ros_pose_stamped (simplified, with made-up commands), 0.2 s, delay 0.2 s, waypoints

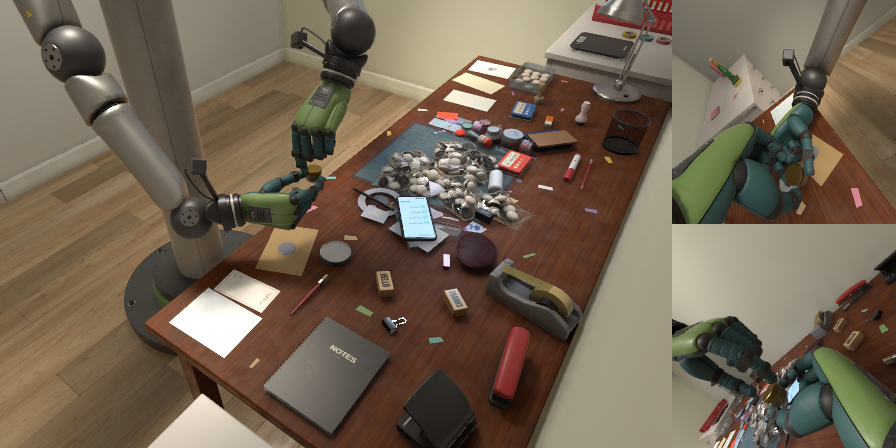R 563 59 124, -22 98 3, 98 22 3, 12, tips 16 28 125, 16 66 125, 7 45 62, -10 43 56, -22 42 51. L 561 67 161, 0 2 -100, -31 95 2, 24, tips 15 -20 124, 15 -74 125, 7 -44 74, -10 -40 66, -21 -39 60. Camera 1168 -361 648, -59 47 -65, 62 79 0
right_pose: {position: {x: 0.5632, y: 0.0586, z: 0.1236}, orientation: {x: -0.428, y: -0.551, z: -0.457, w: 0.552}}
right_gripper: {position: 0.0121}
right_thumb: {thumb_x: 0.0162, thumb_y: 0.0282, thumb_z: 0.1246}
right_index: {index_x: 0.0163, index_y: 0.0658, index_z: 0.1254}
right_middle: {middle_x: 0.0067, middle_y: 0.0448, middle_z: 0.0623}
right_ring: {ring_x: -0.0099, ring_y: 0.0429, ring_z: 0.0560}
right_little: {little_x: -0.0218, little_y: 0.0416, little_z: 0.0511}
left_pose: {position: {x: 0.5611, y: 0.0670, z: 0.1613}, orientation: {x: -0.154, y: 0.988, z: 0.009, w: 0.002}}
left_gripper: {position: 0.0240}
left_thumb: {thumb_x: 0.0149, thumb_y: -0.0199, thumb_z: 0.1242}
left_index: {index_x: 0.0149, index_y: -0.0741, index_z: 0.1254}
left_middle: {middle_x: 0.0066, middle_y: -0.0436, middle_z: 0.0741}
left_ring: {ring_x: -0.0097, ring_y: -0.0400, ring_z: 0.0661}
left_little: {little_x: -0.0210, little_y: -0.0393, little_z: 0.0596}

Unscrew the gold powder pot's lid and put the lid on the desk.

right_pose: {position: {x: 0.5637, y: 0.0581, z: 0.1233}, orientation: {x: -0.428, y: -0.550, z: -0.458, w: 0.552}}
right_gripper: {position: 0.0000}
right_thumb: {thumb_x: 0.0187, thumb_y: 0.0490, thumb_z: 0.1177}
right_index: {index_x: 0.0186, index_y: 0.0440, index_z: 0.1178}
right_middle: {middle_x: 0.0066, middle_y: 0.0444, middle_z: 0.0633}
right_ring: {ring_x: -0.0104, ring_y: 0.0429, ring_z: 0.0562}
right_little: {little_x: -0.0212, little_y: 0.0408, little_z: 0.0512}
left_pose: {position: {x: 0.5615, y: 0.0664, z: 0.1625}, orientation: {x: 0.180, y: 0.984, z: 0.000, w: 0.001}}
left_gripper: {position: 0.0243}
left_thumb: {thumb_x: 0.0149, thumb_y: -0.0194, thumb_z: 0.1243}
left_index: {index_x: 0.0148, index_y: -0.0743, index_z: 0.1254}
left_middle: {middle_x: 0.0066, middle_y: -0.0435, middle_z: 0.0737}
left_ring: {ring_x: -0.0097, ring_y: -0.0400, ring_z: 0.0658}
left_little: {little_x: -0.0208, little_y: -0.0393, little_z: 0.0597}
